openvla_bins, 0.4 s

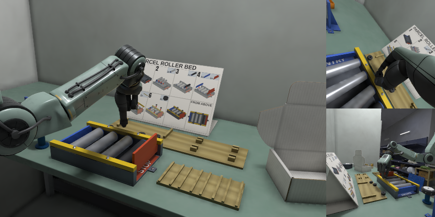R -137 39 909, -5 93 36, -12 -36 92, 10, tips 19 35 148, 21 77 150, 8 53 79, -13 49 71. Camera 1283, 6 -93 -35

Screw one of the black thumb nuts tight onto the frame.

121 147 55 129 109 120 0 128 128 128 128 128 128 128 129 127 128 129 126
